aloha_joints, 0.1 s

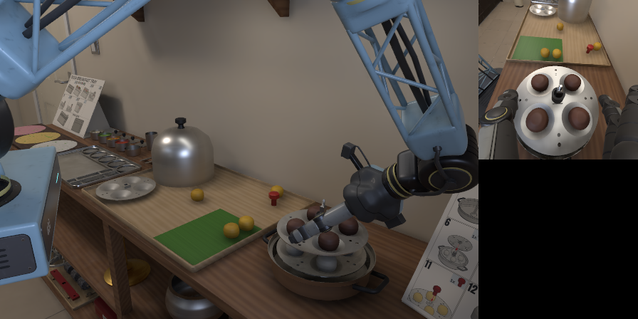R joints 37 54 27 95 20 65 -49, 675 -27 956, -22 71 -67, 94 34 5, 152, tips 0 -90 177, 30 124 158, 0 89 178, -30 123 158. Torso joints 566. Camera 260 -597 1328, 34 88 -34, 93 -37 -1
[0.645, 0.937, 0.467, 1.650, 0.344, 1.130, -0.863, 1.00, 0.000, -0.090, 0.177, 0.030, 0.124, 0.158, 0.000, 0.089, 0.178, -0.030, 0.123, 0.158, 0.566]

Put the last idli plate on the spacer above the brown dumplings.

[0.645, 0.934, 0.468, 1.650, 0.344, 1.133, -0.861, 1.00, 0.000, -0.091, 0.176, 0.030, 0.125, 0.157, 0.000, 0.089, 0.178, -0.030, 0.124, 0.158, 0.566]
